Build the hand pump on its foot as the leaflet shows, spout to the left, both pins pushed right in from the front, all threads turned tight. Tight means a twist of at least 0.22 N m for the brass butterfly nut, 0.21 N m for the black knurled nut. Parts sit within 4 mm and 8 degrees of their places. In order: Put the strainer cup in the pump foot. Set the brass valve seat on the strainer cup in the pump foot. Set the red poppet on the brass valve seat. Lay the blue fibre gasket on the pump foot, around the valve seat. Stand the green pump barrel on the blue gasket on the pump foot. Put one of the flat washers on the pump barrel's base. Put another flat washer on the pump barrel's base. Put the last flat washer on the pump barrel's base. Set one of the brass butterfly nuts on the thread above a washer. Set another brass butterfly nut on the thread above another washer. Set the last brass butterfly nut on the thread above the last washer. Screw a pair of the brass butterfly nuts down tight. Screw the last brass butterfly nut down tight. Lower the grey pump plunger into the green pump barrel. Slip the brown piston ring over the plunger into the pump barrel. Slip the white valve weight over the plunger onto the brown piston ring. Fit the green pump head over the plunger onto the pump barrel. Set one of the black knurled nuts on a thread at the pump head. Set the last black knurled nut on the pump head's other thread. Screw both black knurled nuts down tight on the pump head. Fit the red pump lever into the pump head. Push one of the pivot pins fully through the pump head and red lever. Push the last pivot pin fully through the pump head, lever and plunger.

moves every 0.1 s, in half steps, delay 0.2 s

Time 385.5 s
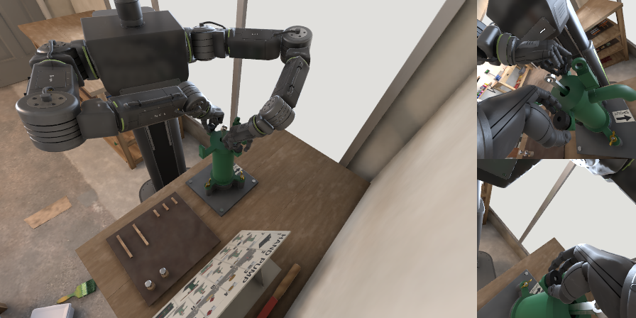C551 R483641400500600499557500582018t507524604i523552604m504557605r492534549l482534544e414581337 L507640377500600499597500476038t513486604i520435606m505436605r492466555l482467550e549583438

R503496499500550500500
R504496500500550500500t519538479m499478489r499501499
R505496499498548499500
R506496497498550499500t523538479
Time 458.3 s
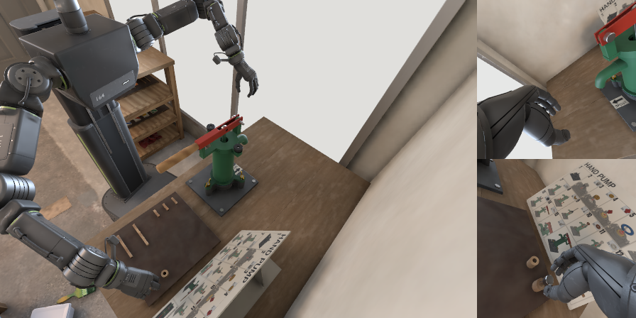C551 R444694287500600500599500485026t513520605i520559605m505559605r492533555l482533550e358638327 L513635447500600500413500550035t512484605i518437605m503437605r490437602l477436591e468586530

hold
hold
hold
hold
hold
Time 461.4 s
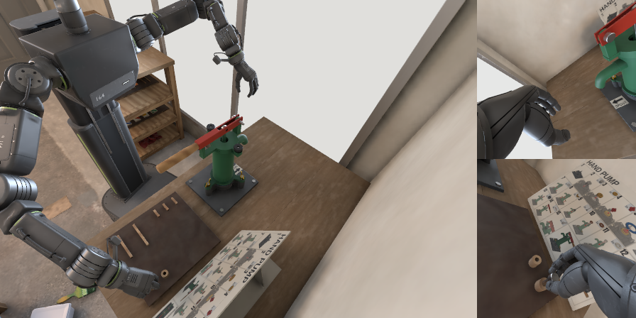C551 R445695288500600500599500485011t513528605i520551605m506552606r492533549l482534544e359638327 L513635447500600500413500550035t512484605i518437605m503437605r490437602l477436591e468586530

R528450576473490487500t502516494i498493497m499491496
R539460601466486483500t502518493i498492497r499501499l500501499
R543464615461486480500
R542464619459484479500
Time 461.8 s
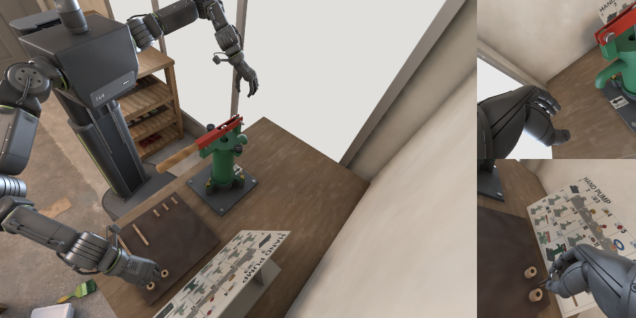C551 R446687292502600494599497487010t513528605i520551605m505552606r492534548l482534543e354635326 L513635447500600500413500550035t512484605i518437605m503437605r490437602l477436591e468586530

R540462620459484479500m500490495r500501500
R537460620459484479500t500511496i499494498m500493497
R532458617459484479500r500501500
R526454619459484479500e517536519
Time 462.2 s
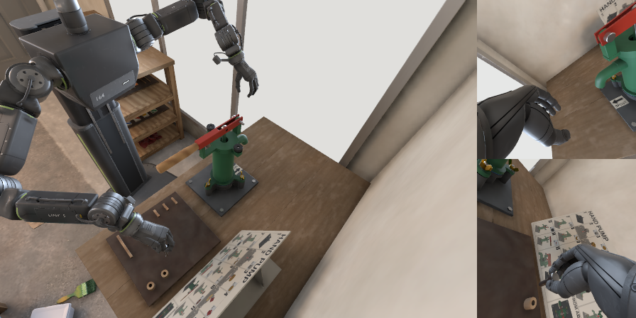C551 R455680312516594470599483499010t514529604i520551605m505552605r491535547l482535543e350638327 L513635447500600500413500550035t512484605i518437605m503437605r490437602l477436591e468586530

R520450618459484479500t501513496e521536519
R514446619459482479500e525536521
R507442620460482482500
R505440620460482482500t501515495m500492497
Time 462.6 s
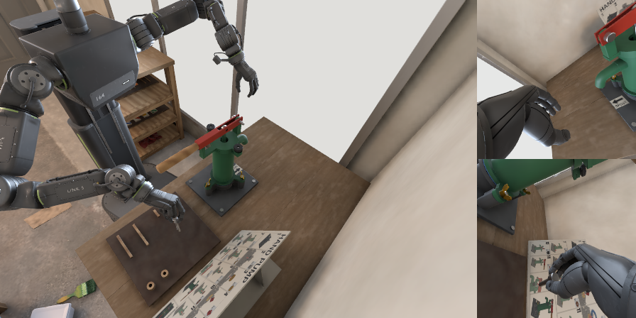C551 R460672331530582451595473513010t513528604i520551605m505551605r491536547l482535543e353644330 L513635447500600500413500550035t512484605i518437605m503437605r490437602l477436591e468586530

R503440619460482482500t501517494i498493498m500491496
R501442618458482481500i498492498
R501440618458482481500i498492497
R501440618458482481500
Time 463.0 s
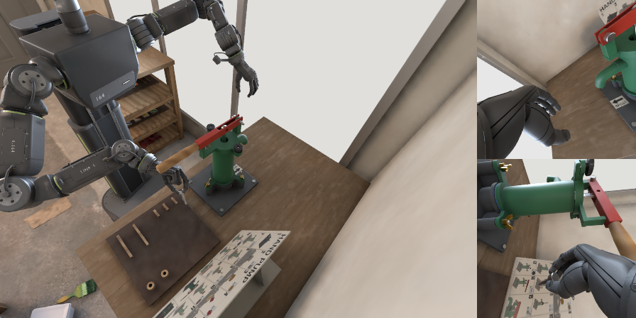C551 R463662351544565437590468530010t513528604i520551605m505551605r491536547l482535543e358651334 L513635447500600500413500550035t512484605i518437605m503437605r490437602l477436591e468586530

R501440618458482481500
R501440618458482481500t500515494i499493497m500492496
R501440618461482480500t500514495i499494498e556542562
R507440617460482482500t499513496m500493497e554552579
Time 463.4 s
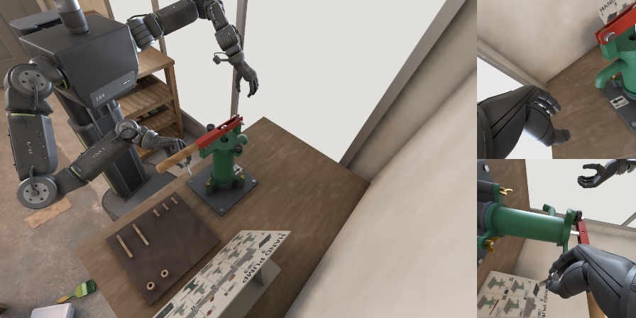C551 R464653368555545430584468545010t513528604i519551605m505551605r491536547l482535543e366657341 L513635447500600500413500550035t512484605i518437605m503437605r490437602l477436591e468586530

R515440615460484482500e559546585
R536440606461486484500t500515495m500492497e568536590
R562442596463488488500t501517494i499493498m500491496e586510579
R580452565470492492500
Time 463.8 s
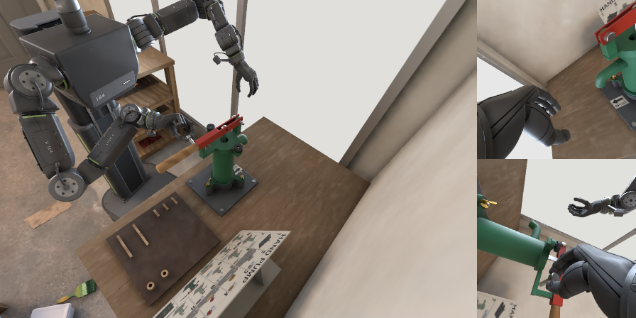C551 R465642388566522428575472560010t513528604i519551605m505551605r491536547l482535543e376665353 L513635447500600500413500550035t512484605i518437605m503437605r490437602l477436591e468586530

R583466525479494497500
R565480496
R536490486496498500500
R513496489
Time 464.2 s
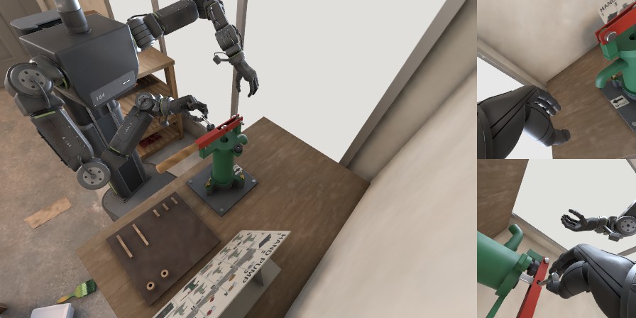C551 R476632402571503429570481569010t513528604i520550605m505552605r491536547l482535543e390665364 L514635447500600500413500550035t512484605i518437605m503437605r490437602l477436591e468586530

hold
hold
hold
hold
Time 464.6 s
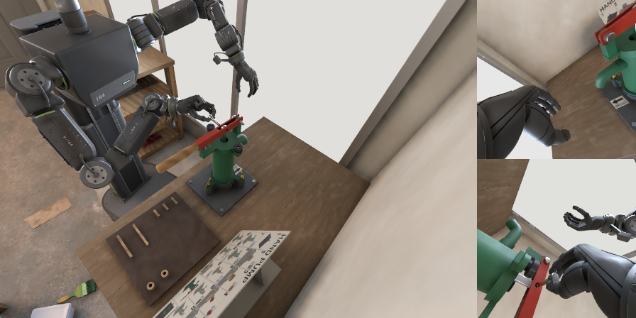C551 R483631401571500430569483570010t513528604i520550605m505552605r491536547l482535543e392663363 L513635447500600500413500550035t512484605i518437605m503437605r490437602l477436591e468586530

hold
hold
R495500497
hold
hold
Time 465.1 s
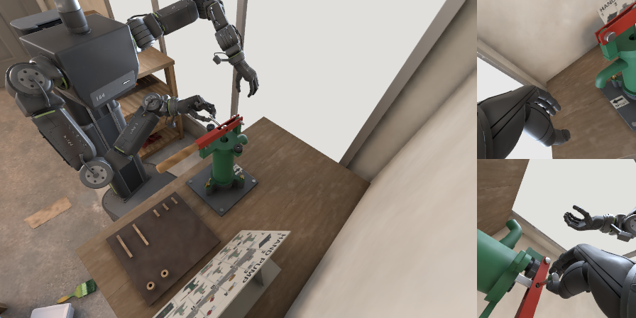C551 R483631401572500430569483570010t513528604i520550605m505552605r491536547l482535543e392663363 L514635447500600500413500550035t512484605i518437605m503437605r490437602l477436591e468586530

hold
R499500497498498496500
R500502496494496494500
R500504496494496494500
hold
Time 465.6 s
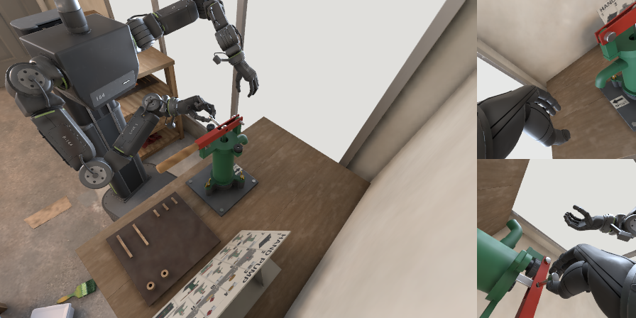C551 R483631401572500430569483571010t513528604i520550605m505552605r491536547l482535543e392663362 L514635447500600500413500550035t512484605i518437605m503437605r490437602l477436591e468586530

R503500495499498497500
R508498491
R511498485
R512498484
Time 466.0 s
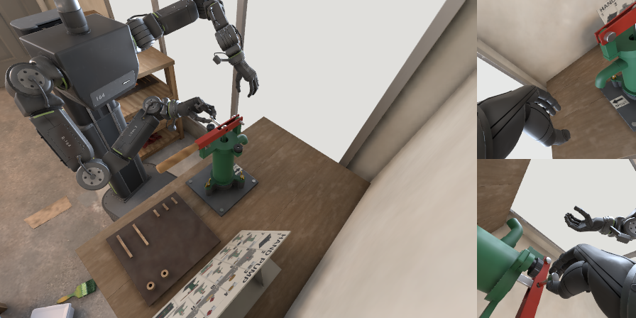C551 R483632400573496432567483572010t513528604i520550605m505552605r491536547l482535543e391663361 L513635447500600500413500550035t512484605i518437605m503437605r490437602l477436591e468586530

hold
hold
hold
hold
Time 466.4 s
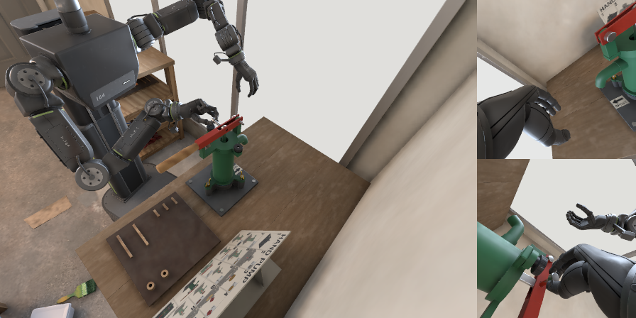C551 R485632398573496432567482573010t513528604i520550605m505552605r491536547l482535543e391662360 L514635447500600500413500550035t512484605i518437605m503437605r490437602l477436591e468586530

R504498493
R511498485500498500500
R516498479
R516498479
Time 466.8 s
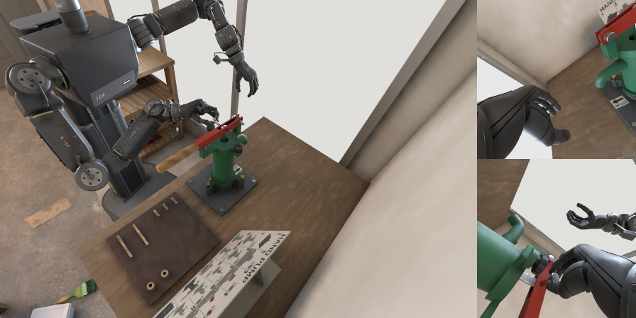C551 R486631398573496432567483573010t513528604i520550605m505552605r491536547l482535543e391662360 L514635447500600500413500550035t512484605i518437605m503437605r490437602l477436591e468586530

R516498479500498500500
R515498481
hold
R505498491500498500500
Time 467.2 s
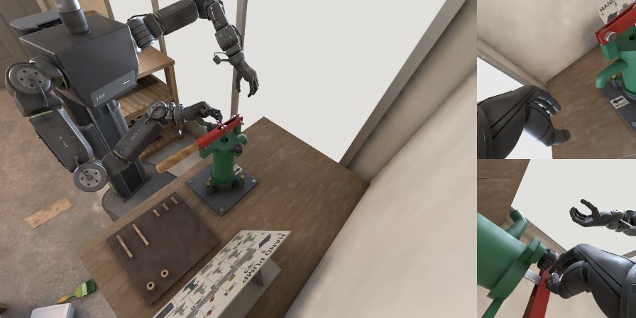C551 R489632394574496433566483573010t513528604i520550605m505552605r491536547l482535543e391661358 L514635447500600500413500550035t512484605i518437605m503437605r490437602l477436591e468586530

hold
hold
hold
R496498500
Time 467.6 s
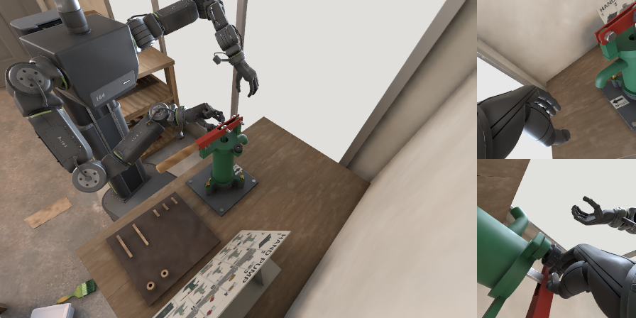C551 R491631393574496433565483574010t513528604i520550605m505552605r491536547l482535543e392660357 L514635447500600500413500550035t512484605i518437605m503437605r490437602l477436591e468586530

Rt501512496i499495498m500494497
Rt500503499i500499499m500498499
Rt500499500i500501500m500501500
Rt500498500i500502500m500501500
Rt500498500i500502500m500502500
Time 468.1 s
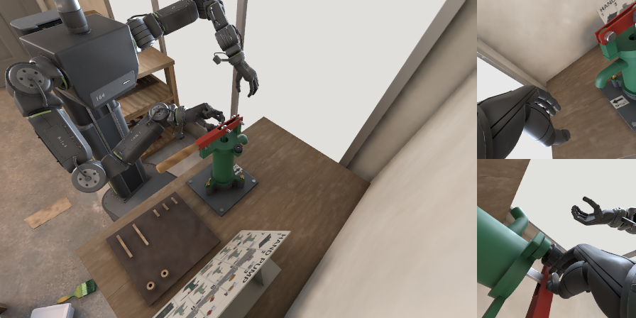C551 R491631393575496434565483574011t513528605i520551605m505552605r491536547l482535543e392660357 L514635447500600500413500550035t512484605i518437605m503437605r490437602l477436591e468586530

Ri500502500m500502500
R494498503
R483498513
R478498522t500499500m500499500r500500503l500499503
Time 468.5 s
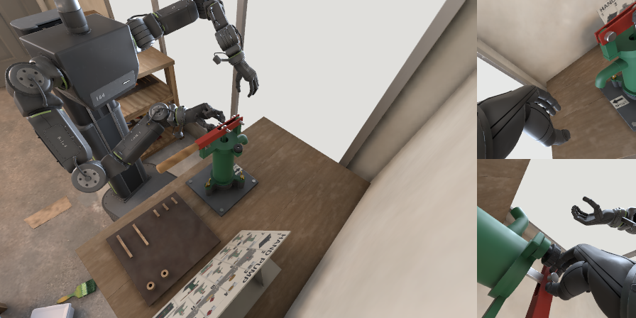C551 R491631393575496434565483574016t513525605i520553605m505554605r491536547l482535543e392660357 L514635447500600500413500550035t512484605i518437605m503437605r490437602l477436591e468586530

R490494529m500499500r500499503
R505490528r500498506l501498505
R512492516l500499502
R510496503r500500503l501498503
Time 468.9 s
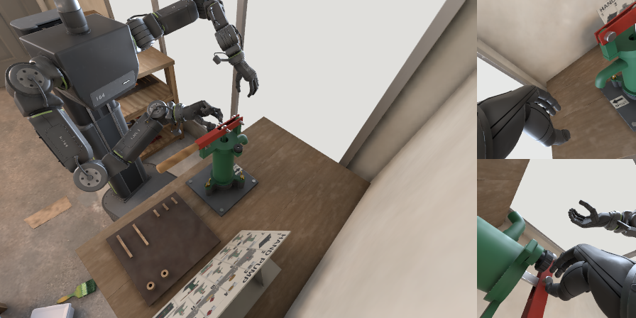C551 R489631396575496434565483574017t513525605i520554605m505554606r492535550l481534545e392661358 L513635447500600500413500550035t512484605i518437605m503437605r490437602l477436591e468586530

R507498495r500500502
R504498493r500500502l501499502
R501498494
hold
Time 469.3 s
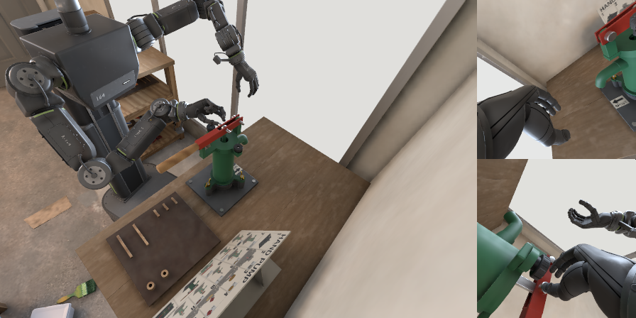C551 R491630398575496434565483574017t513524605i520554605m505554606r492534554l482532548e394660360 L514635447500600500413500550035t512484605i518437605m503437605r490437602l477436591e468586530

Rl500501501
hold
hold
R483498513e500502500
R468498528e498508508
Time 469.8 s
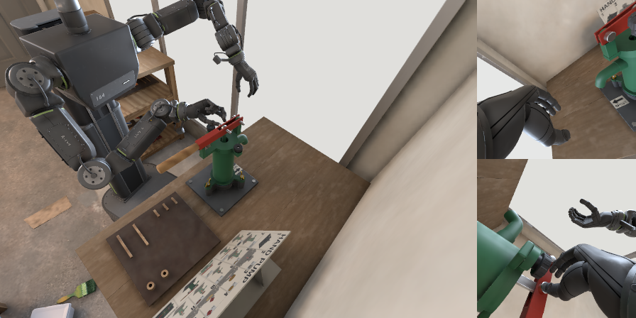C551 R492630397575496434565483574017t513524605i520554605m505554606r492534555l482533550e394660360 L514635447500600500413500550035t512484605i518437605m503437605r490437602l477436591e468586530

R447492548e498514520
R432484562e499520530
R419476573e502522540
R413472579e505522551
